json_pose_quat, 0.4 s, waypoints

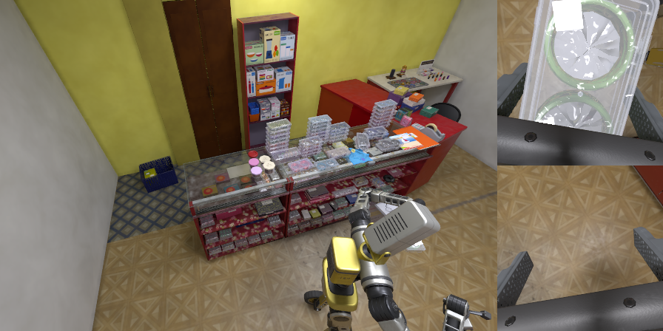R 429 -190 1084, 50 0 -87, 0 -100 0, 110. L 369 243 1069, 2 -34 -94, -100 -7 0, 100. Base. Camera -418 -601 2359, -11 73 -68, 99 11 -5
{"right": {"position": [0.429, -0.190, 1.084], "rotation": [0.002, -0.966, -0.001, -0.258], "gripper": 0.110}, "left": {"position": [0.369, 0.243, 1.069], "rotation": [0.118, 0.720, -0.673, 0.126], "gripper": 0.100}, "base": [0.000, 0.000, 0.000]}

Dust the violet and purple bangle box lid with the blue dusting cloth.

{"left": {"position": [0.370, 0.243, 1.068], "rotation": [0.118, 0.721, -0.671, 0.126], "gripper": 0.093}, "base": [0.021, 0.001, 0.054]}
